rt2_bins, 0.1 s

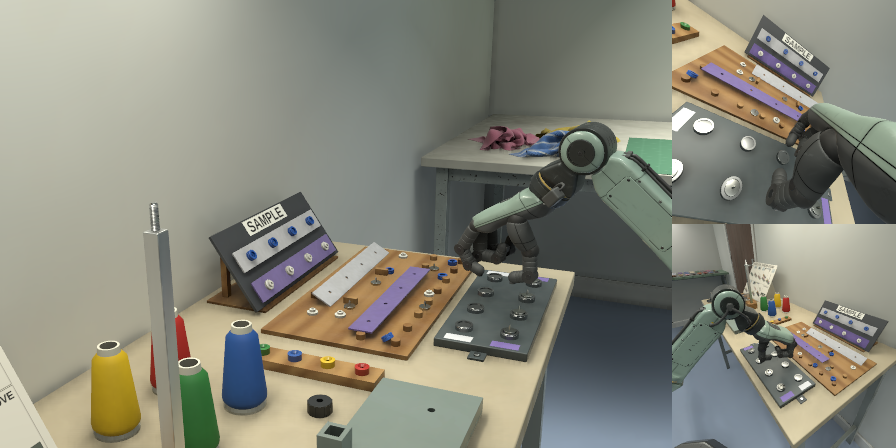R 543 -61 849, 0 1 -100, 97 -23 0, 26, tips 22 24 129, 22 86 130, 8 53 88, -13 48 79. Camera 345 1061 1272, 38 -88 -28, -92 -39 -1

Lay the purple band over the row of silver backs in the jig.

0 144 134 128 129 128 135 197 128 128 128 128 128 128 128 128 128 128 128 128
